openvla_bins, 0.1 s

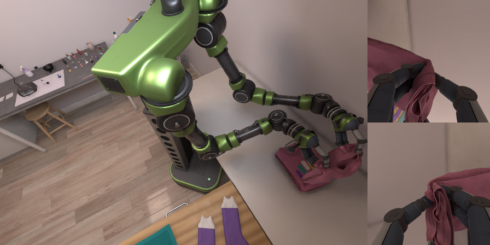R 538 163 641, 52 83 -19, 1 21 98, 2, tips 0 2 143, 12 20 145, -12 23 145. L 669 114 654, 20 96 -21, -1 -21 -98, 1, tips 0 3 144, 12 -14 146, -12 -17 145. Base. Camera 1009, -15 -53 -83

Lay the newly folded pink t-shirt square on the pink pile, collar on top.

131 130 126 129 129 127 0 128 128 128 128 128 128 128 128 128 132 130 128 128 128 128 0 128 128 128 128 128 128 128 128 128 128 128 128
